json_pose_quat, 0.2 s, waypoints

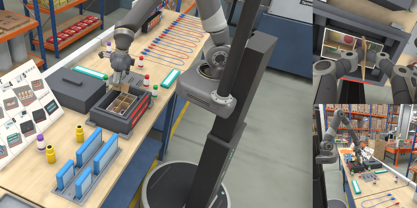R 438 227 179, 13 -4 -99, 47 -88 9, 0, tips 0 -12 175, 30 95 176, 0 9 178, -30 96 176. Base. Camera -308 1117 965, 39 -69 -61, -81 -57 12
{"arm": {"position": [0.438, 0.227, 0.179], "rotation": [0.033, 0.967, 0.247, 0.057], "gripper": 0.000, "thumb": [0.000, -0.012, 0.175], "index": [0.030, 0.095, 0.176], "middle": [0.000, 0.009, 0.178], "ring": [-0.030, 0.096, 0.176]}, "base": [0.000, 0.000, 0.000]}

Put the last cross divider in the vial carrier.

{"arm": {"position": [0.402, 0.278, 0.149], "rotation": [0.032, 0.991, 0.111, 0.066], "thumb": [0.000, -0.003, 0.171], "index": [0.030, 0.094, 0.176], "middle": [0.000, -0.005, 0.172], "ring": [-0.030, 0.095, 0.176]}, "base": [0.000, 0.000, 0.001]}
